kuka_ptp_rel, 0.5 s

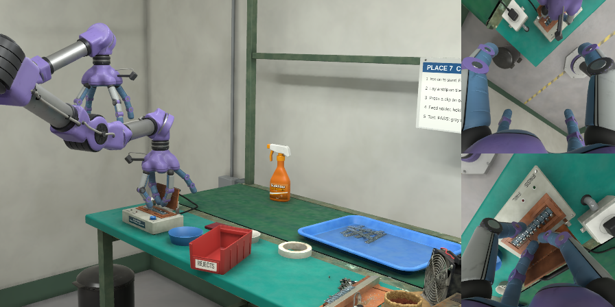R joints 54 -3 37 34 -111 61, 759 -226 81, 1 0 -100, 92 -39 0, 166, tips 0 -45 179, 12 0 179, 0 140 161, -12 0 179. L joints 73 -22 39 54 -149 147, 737 -9 358, 0 0 -100, -39 -92 0, 195, tips 0 110 179, 110 0 179, 0 -110 179, -110 0 179. Camera -902 -1277 616, 89 42 -19, 43 -90 1

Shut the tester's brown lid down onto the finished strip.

R: PTP_REL {A1 -11.97, A2 -0.63, A3 27.45, A4 3.06, A5 -12.95, A6 5.78}
R: GRIP(165.4)
